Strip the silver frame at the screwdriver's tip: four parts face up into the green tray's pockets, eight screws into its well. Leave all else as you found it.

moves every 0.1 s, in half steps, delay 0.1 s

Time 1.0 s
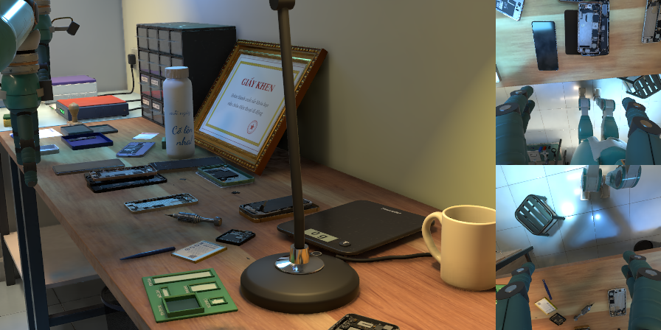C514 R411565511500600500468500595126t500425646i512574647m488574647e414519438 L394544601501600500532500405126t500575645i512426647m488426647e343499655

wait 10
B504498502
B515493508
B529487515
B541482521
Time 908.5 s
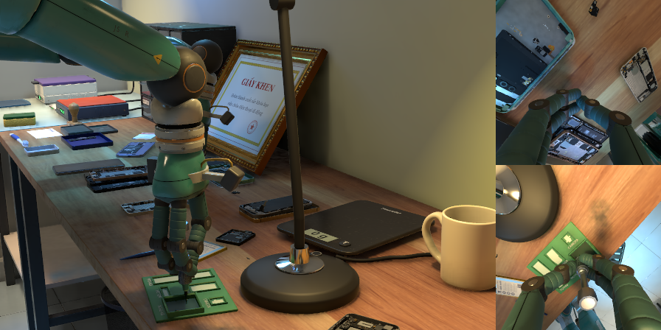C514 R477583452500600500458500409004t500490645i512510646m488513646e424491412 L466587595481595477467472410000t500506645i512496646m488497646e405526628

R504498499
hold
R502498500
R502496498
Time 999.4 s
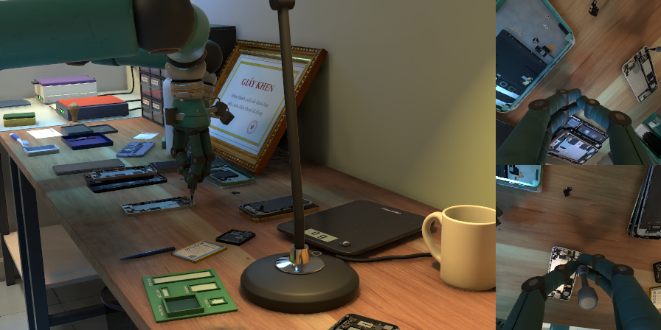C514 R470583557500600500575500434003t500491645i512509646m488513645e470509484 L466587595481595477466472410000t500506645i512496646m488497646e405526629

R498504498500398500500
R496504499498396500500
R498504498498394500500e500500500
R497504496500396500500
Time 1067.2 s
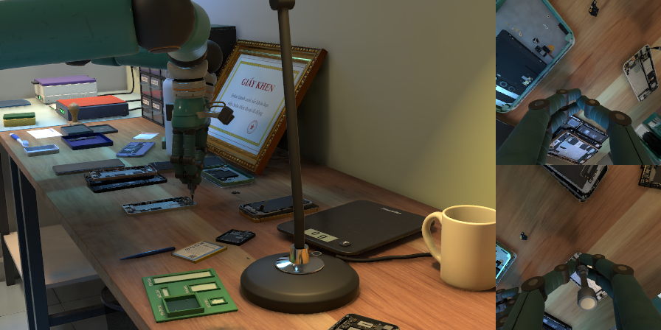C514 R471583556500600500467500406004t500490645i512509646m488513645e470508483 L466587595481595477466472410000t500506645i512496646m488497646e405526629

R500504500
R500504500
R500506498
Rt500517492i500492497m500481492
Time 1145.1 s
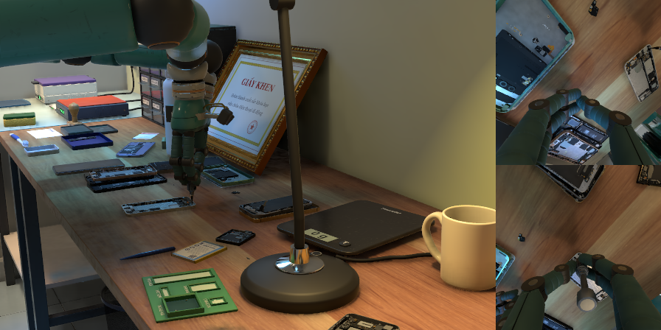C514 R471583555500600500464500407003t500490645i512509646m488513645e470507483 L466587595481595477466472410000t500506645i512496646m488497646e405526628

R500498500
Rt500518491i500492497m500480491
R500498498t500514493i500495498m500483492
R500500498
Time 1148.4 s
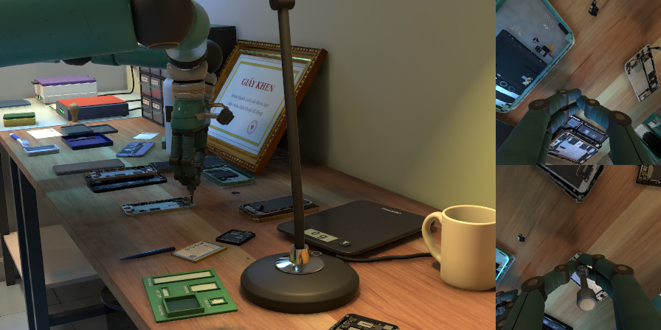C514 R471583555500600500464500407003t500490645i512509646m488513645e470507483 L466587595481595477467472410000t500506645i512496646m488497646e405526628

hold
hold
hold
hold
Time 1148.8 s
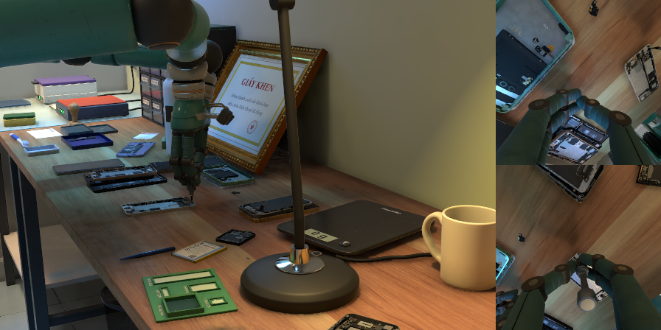C514 R471583555500600500464500407003t500491645i512509646m488513645e470507483 L466587595481595477467472410000t500506645i512496646m488497646e405526628

hold
hold
hold
hold
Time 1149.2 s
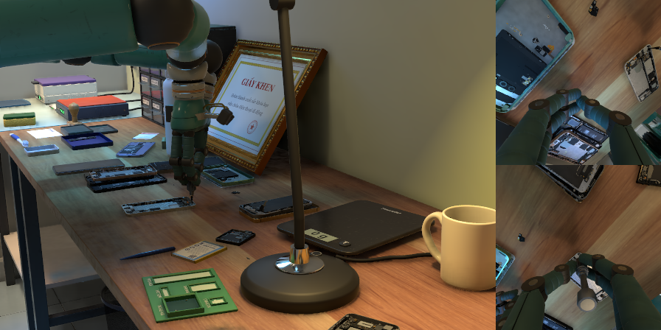C514 R471583555500600500464500407003t500491645i512509646m488513645e470507483 L466587595481595477466472410000t500506645i512496646m488497646e405526628

hold
hold
hold
R500502498
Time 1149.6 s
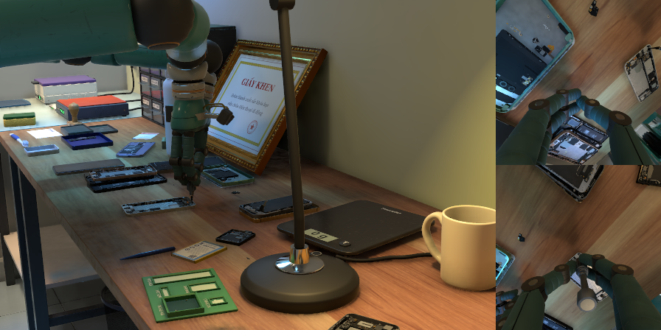C514 R471583555500600500464500407003t500491645i512509646m488513645e470507483 L466587595481595477466472410000t500506645i512496646m488497646e405526628

R500500498e500492500
R500498500
R500496500t500515493i500494498m500482492
R500492500t500514493i500495498m500483492
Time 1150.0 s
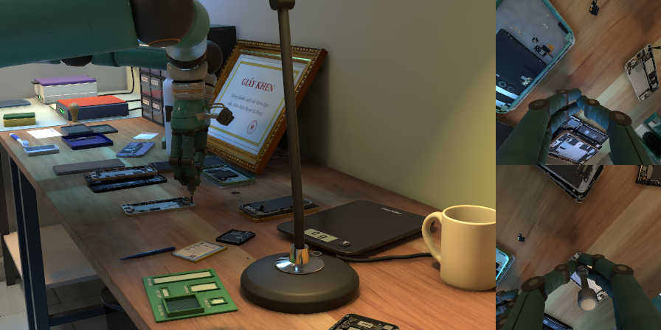C514 R471583555500600500464500407003t500491645i512509646m488513645e470506483 L466587595481595477466472410000t500506645i512496646m488497646e405527629

R500488500
R500486500500506500500
R500492498500542500500
R502498498500580500500
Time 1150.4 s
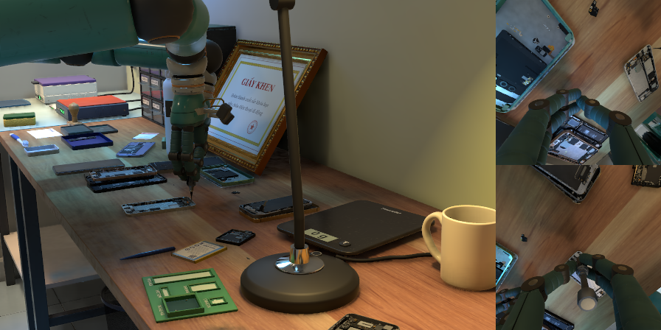C514 R471581555500600500453500412004t500490645i512509646m488513645e470505482 L466587595481595477466472410000t500506645i512496646m488497646e405526629

R501500496500598500500e498490500
R499500496500602500500t500517492i500493497m500481492
R498500498502604500500t500519490i500491496m500479490
R497504496500604500500t500521489i500489495m500478489
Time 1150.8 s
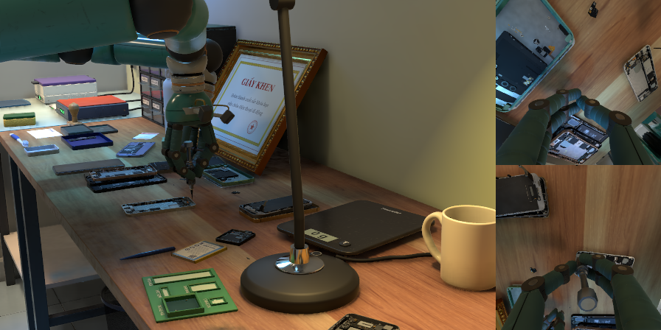C514 R471581554500600500406500467003t500490645i512509646m488513646e469504482 L466587595481595477467472410000t500506645i512496646m488497646e405526628

R500498498500602500500e498488502
R498498498500602500500
R496498499500604500500
R496500499502604500500
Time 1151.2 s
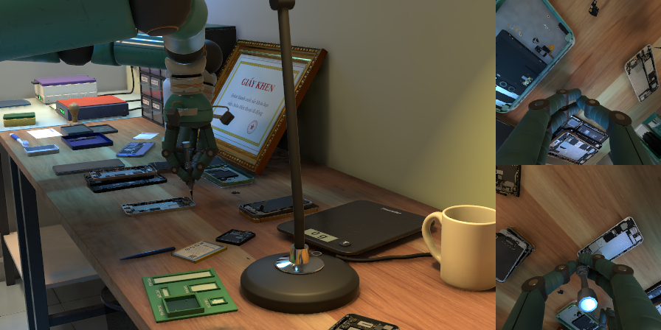C514 R470581554500600499405500532003t500491645i512509646m488513645e469502482 L466587595481595477467472410000t500506645i512496646m488497646e405526628

R496500501502604500500e498490502
R496500501500602500500
R496498503500602500500
R496500501500604500500
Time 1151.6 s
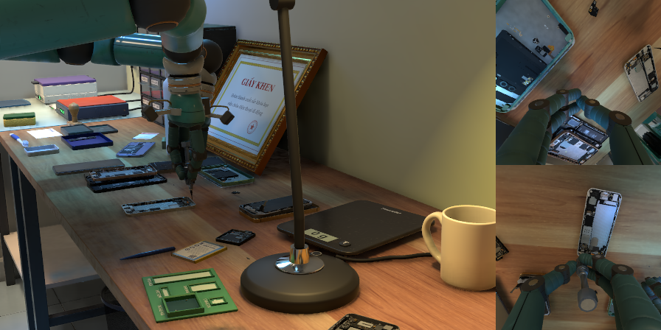C514 R470581554500600500461501592003t500491645i512509646m488513645e469501482 L466587595481595477466472410000t500506645i512496646m488497646e405526628

R496500503502604500500e499492504
R498500502502596500500
R498500502500560500500
R500500500500522502500
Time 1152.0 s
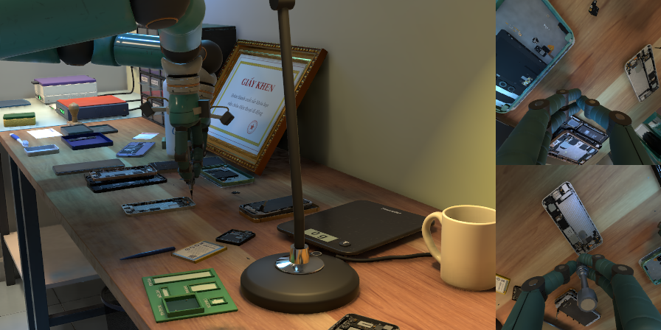C514 R469581554500600500522500598003t500491645i512509646m488513645e469500483 L466587595481595477466472410000t500506645i512496646m488497646e405526629

Rt500518490i500491496m500480490
R500500500500500500500t500514493i500495498m500483492
hold
hold
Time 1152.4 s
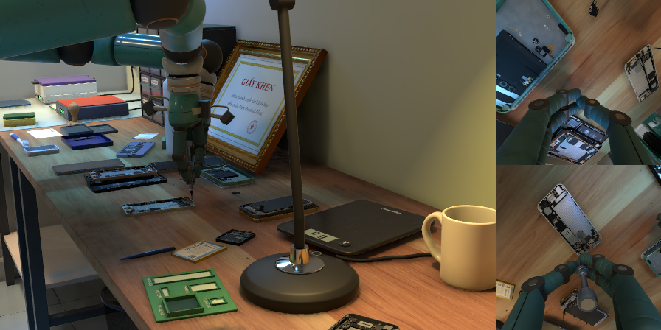C514 R469581554500600500526500597004t500490645i512509646m488513645e469500483 L466587595481595477467472410000t500506645i512496646m488497646e405526629

hold
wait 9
R500500502500544500500e498492502
R501500504502588500500
R501498504502604500500t500516492i500494497m500482492
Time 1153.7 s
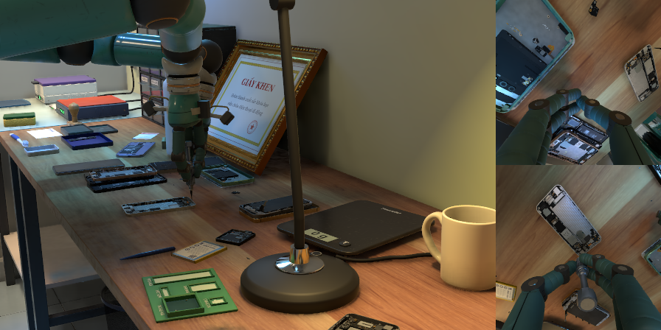C514 R469581554500600500537500593004t500490645i512509646m488513645e469499483 L466587595481595477467472410000t500506645i512496646m488497646e405526628

R500500502500604500500t500518491i500492497m500480491e499492504
R501500504500606500500t500520490i500490496m500479490
R501500504500606500500t500521489i500489496m500478490e497488509
R503498504502606500500
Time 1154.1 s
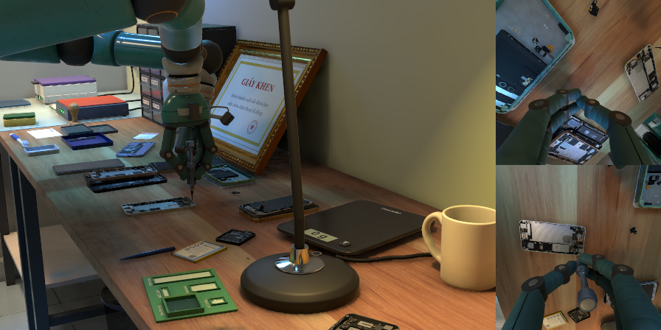C514 R469581555500600500591500541003t500490645i512509646m488513645e468498485 L466588595481595477466472410000t500506645i512496646m488497646e405526629

R505498503502606500500
R504500501500606500500e499492504
R504500501500606500500
R504500499502606500500e499488504
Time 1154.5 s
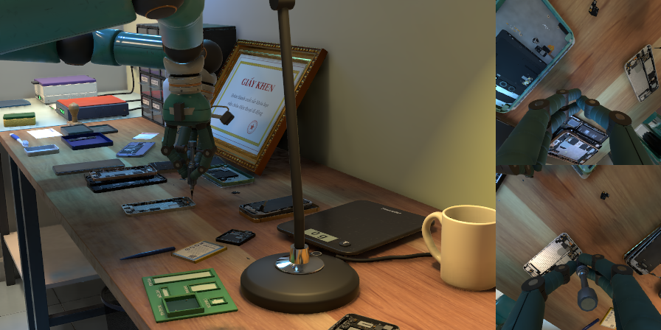C514 R470581556500600500590500456003t500491645i512509646m488513646e468496486 L466587595481595477467472410000t500506645i512496646m488497646e405526628

R504502499502598500500
R502504500500562500500
R500512498
R500510500500504500500t500518491i500491496m500480491
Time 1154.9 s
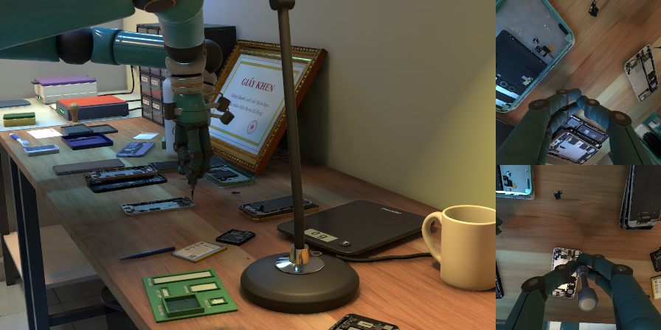C514 R470581556500600500553500415003t500491645i512509646m488513646e468495486 L466587595481595477467472410000t500506645i512496646m488497646e405525628

R500508500t500514493i500495497m500483492
R500506500
R500506500
R500504500i500494498
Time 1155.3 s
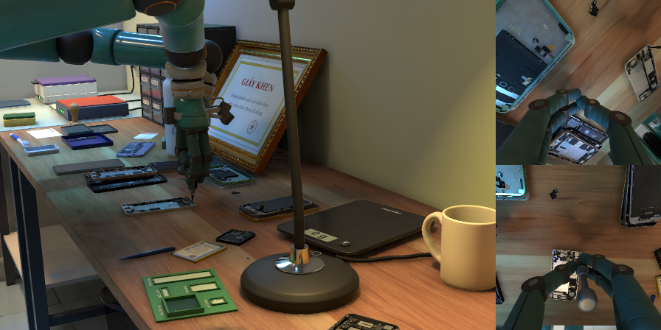C514 R470583555500600500551500414004t500490645i512509646m488513646e468496487 L466587595481595477467472410000t500506645i512496646m488497646e405525628

R500504500
hold
Rt500515492m500482492
Rt500518491i500492497m500480491
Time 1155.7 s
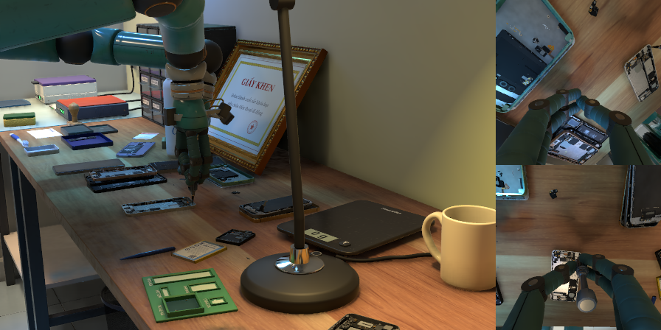C514 R470584556500600500551500414004t500490645i512509646m488513645e468496487 L466587595481595477466472410000t500506645i512496646m488497646e405525628

Rt500520490i500490496m500479490
Rt500521489i500489495m500478489
hold
hold
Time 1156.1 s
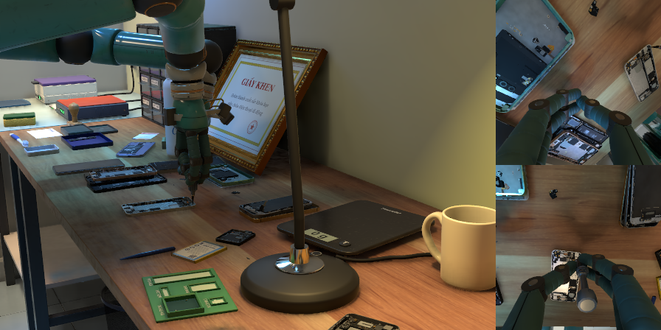C514 R470584556500600500551500414003t500491645i512509646m488513645e468496487 L466587595481595477467472410000t500506645i512496646m488497646e405525628

hold
hold
hold
hold
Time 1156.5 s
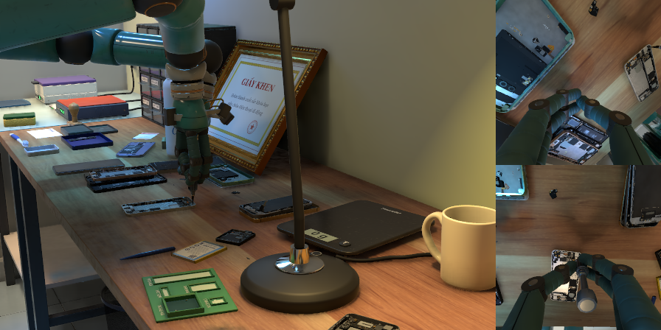C514 R470584556500600500551500414003t500491645i512509646m488513645e468496487 L466587595481595477467472410000t500506645i512496646m488497646e405525628

hold
hold
hold
R500498500
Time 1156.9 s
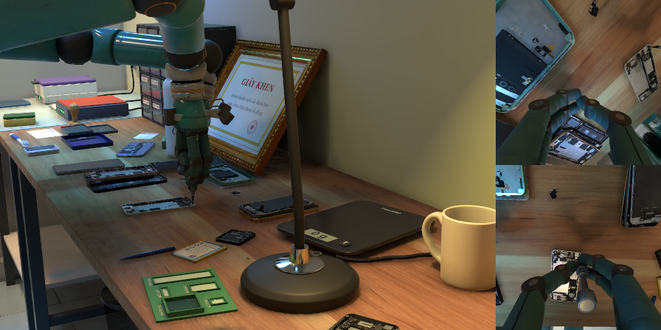C514 R470584556500600500551500414003t500491645i512509646m488513645e468496487 L466587595481595477466472410000t500506645i512496646m488497646e405525628

R500492500t500518491i500492497m500480491
Rt500514493i500495498m500483492
hold
R498500500m500483493
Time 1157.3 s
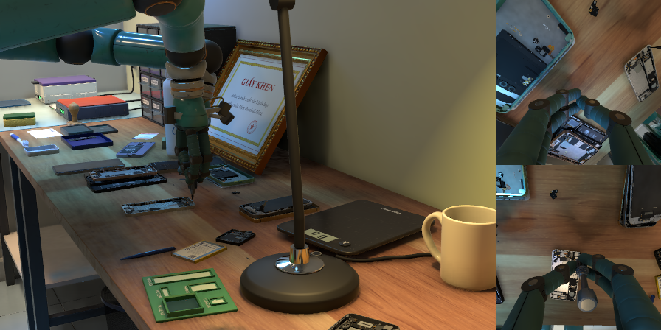C514 R470583556500600500551500414003t500490645i512509646m488513645e468496487 L466587595481595477466472410000t500506645i512496646m488497646e405525628

hold
hold
R500502500
R500504498
R500506498
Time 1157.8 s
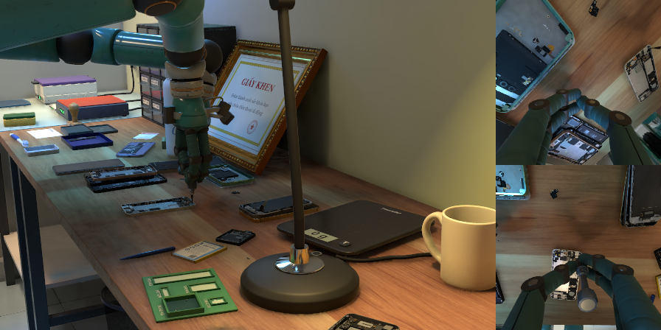C514 R470583556500600500551500414004t500490645i512509646m488513646e468496487 L466587595481595477467472410000t500506645i512496646m488497646e405525628

R500504500
hold
R500504500
Rt500517492i500493497m500481491
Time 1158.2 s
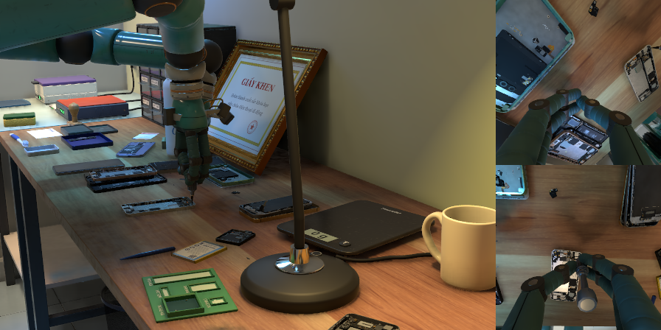C514 R470584555500600500551500414004t500490645i512509646m488513646e468496487 L466587595481595477467472410000t500506645i512496646m488497646e405525628

Rt500519490i500491496m500479490
Rt500521489i500489495m500478489
hold
Ri500490496
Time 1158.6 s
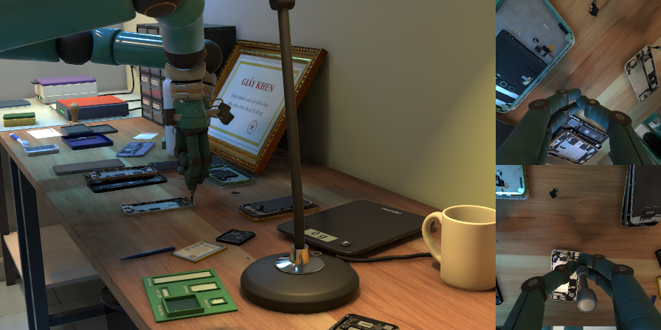C514 R470584555500600500551500414003t500491645i512509646m488513645e468496487 L466587595481595477466472410000t500506645i512496646m488497646e405525628

hold
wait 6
R500500500
R500498500
R500498500
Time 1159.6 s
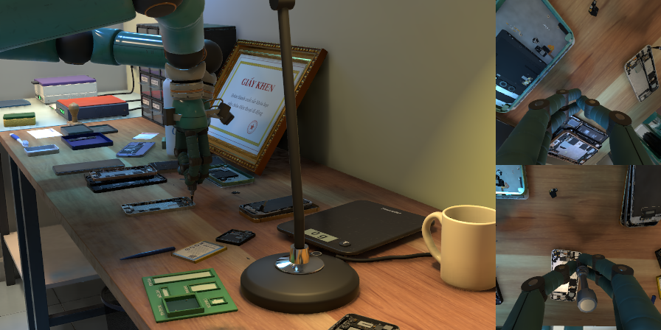C514 R470584555500600500551500414003t500491645i512509646m488513645e468496487 L466587595481595477467472410000t500506645i512496646m488497646e405526628

Rt500515493i500494498m500482492
R498500500t500514493i500495498m500483492
R498502500m500483493
R500504500
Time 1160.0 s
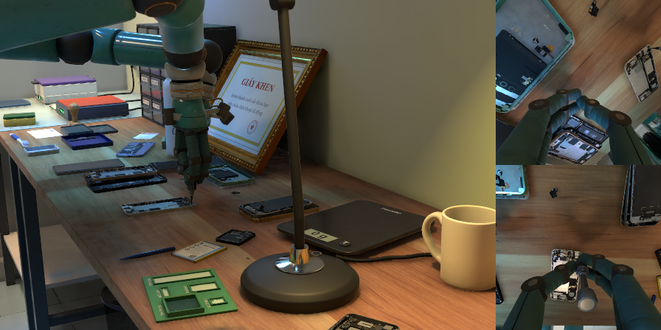C514 R470584555500600500551500414004t500490645i512509646m488513645e468496487 L466587595481595477466472410000t500506645i512496646m488497646e405525628

hold
Rt500516492i500494497m500482492
R500504500t500518491i500492497m500480491
Rt500520490i500490496m500479490
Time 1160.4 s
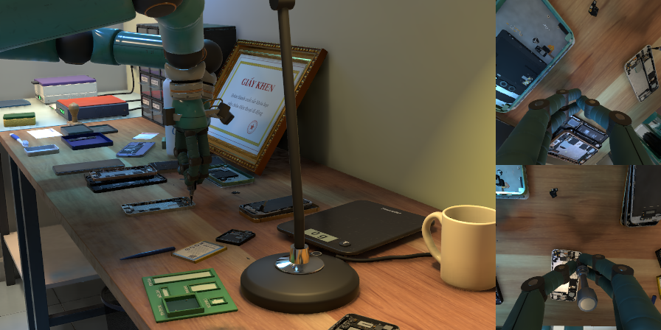C514 R470584556500600500551500414004t500490645i512509646m488513645e468496487 L466587595481595477467472410000t500506645i512496646m488497646e405525628

Rt500521489m500478490
hold
hold
hold
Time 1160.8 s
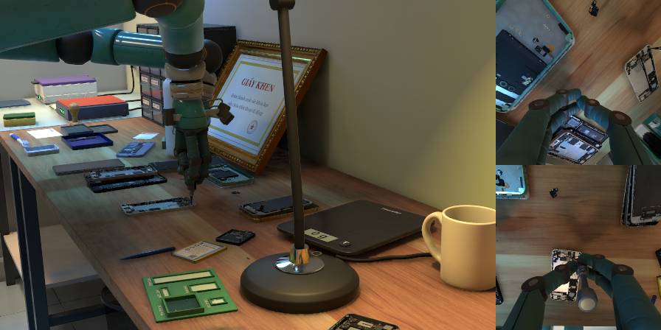C514 R470584556500600500551500414003t500491645i512509646m488513645e468496487 L466587595481595477466472410000t500506645i512496646m488497646e405525628

hold
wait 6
R500500500
R500498500
hold
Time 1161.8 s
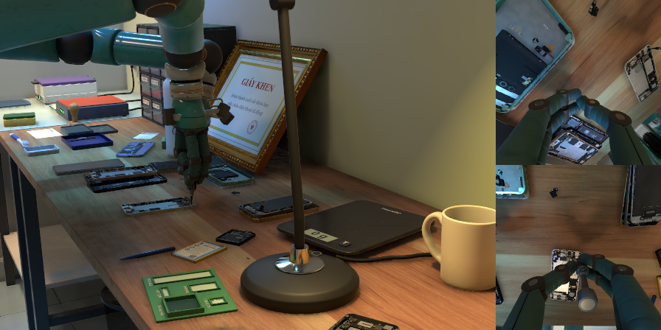C514 R470584555500600500551500414003t500491645i512509646m488513645e468496487 L466587595481595477467472410000t500506645i512496646m488497646e405525628

Rt500515493i500494498m500482492
Rt500514493i500495498
R500502500m500483492e500494500
R502504500e500496502
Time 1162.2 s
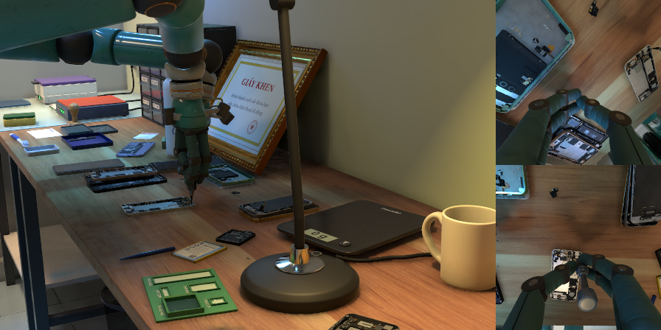C514 R470584556500600500551500414004t500490645i512509646m488513645e468496487 L466587595481595477466472410000t500506645i512496646m488497646e405526628

R500504500e500500502
Rt500517492i500493497m500481492
R500504498t500519490i500491496m500480491
Rt500521489i500489496m500478490
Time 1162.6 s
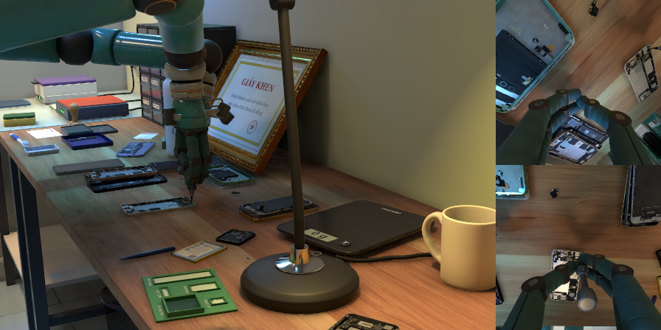C514 R470584556500600500551500414003t500491645i512509646m488513645e468495487 L466587595481595477466472410000t500506645i512496646m488497646e405526628

hold
hold
hold
hold
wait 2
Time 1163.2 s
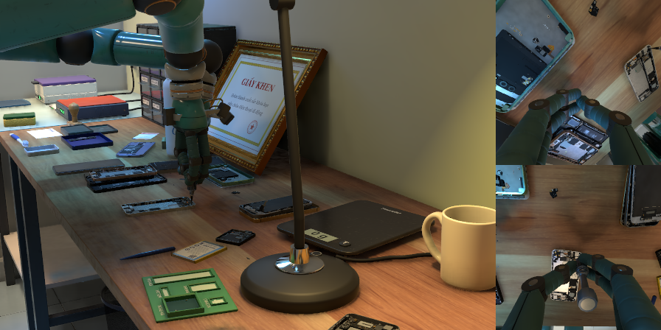C514 R470584556500600500551500414003t500491645i512509646m488513645e468495487 L466587595481595477467472410000t500506645i512496646m488497646e405526628

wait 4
R500504500500496500500
R500504500500470500500
R498504500498442500500
R498504498498418500500e502508500
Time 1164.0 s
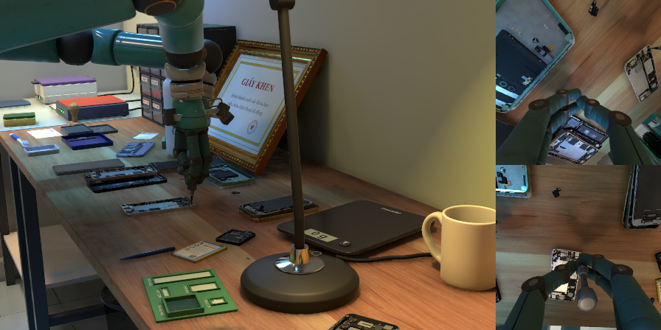C514 R470584556500600500563500423003t500491645i512509646m488513645e468496487 L466587595481595477466472410000t500506645i512496646m488497646e405526628

R496504499500404500500
R496504499500396500500
R497504496498396500500e502506498
R497504496498396500500
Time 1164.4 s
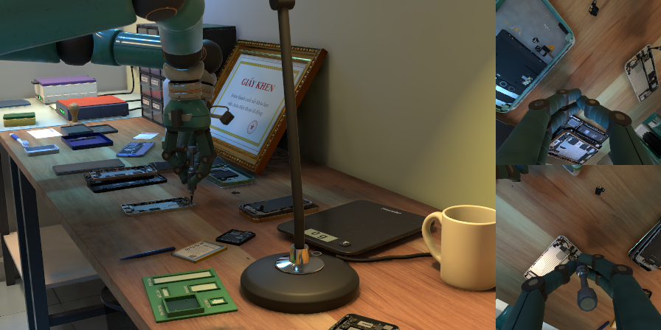C514 R469584556500600500596500472003t500491645i512509646m488513645e468498486 L466587595481595477466472410000t500506645i512496646m488497646e405526628

R497504496498396500500
R499504494498396500500e503512493
R499506494500402500500
R499504496500438500500
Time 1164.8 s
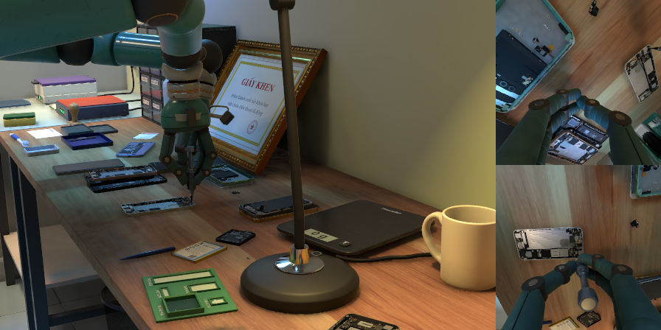C514 R469584555500600500584500554003t500491645i512509646m488513645e469500484 L466587595481595477466472410000t500506645i512496646m488497646e405526629

R500504498498476500500
hold
hold
R500504498500500500500
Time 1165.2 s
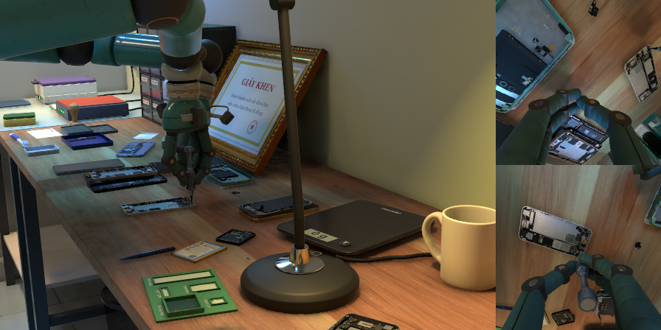C514 R469584555500600500573500568003t500491645i512509646m488513645e469500485 L466587595481595477466472410000t500506645i512496646m488497646e405526629

hold
hold
hold
hold
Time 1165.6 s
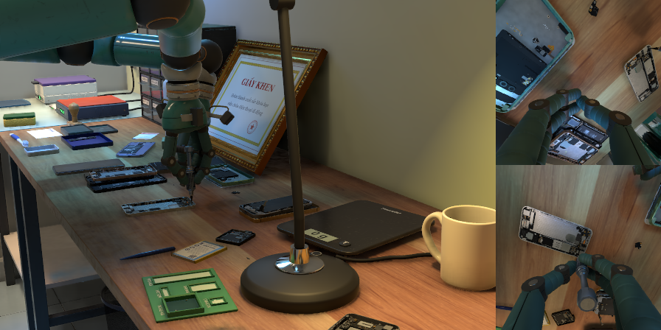C514 R469584555500600500573500569003t500491645i512509646m488513645e469500484 L466587595481595477467472410000t500506645i512496646m488497646e405526629

hold
hold
hold
hold
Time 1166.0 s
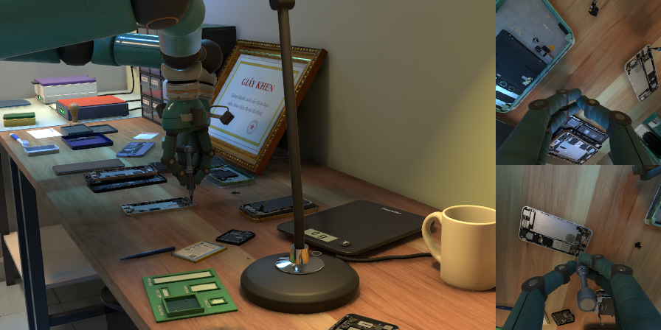C514 R469584555500600500573500569003t500491645i512509646m488513645e469500484 L466587595481595477466472410000t500506645i512496646m488497646e405526629

R502506498500496500500
R502506498500470500500e500498498
R499504496498440500500
R499504494498416500500
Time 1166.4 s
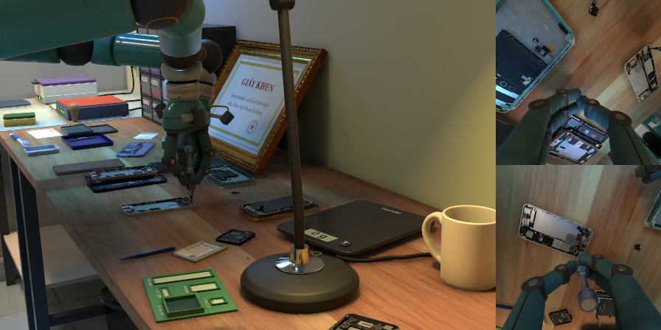C514 R469584555500600500567499575003t500491645i512509646m488513645e469500484 L466587595481595477466472410000t500506645i512496646m488497646e405526629

R501506494498404500500e501506496
R501506494498396500500
R501504496498394500500
R503504495498394500500e501508496
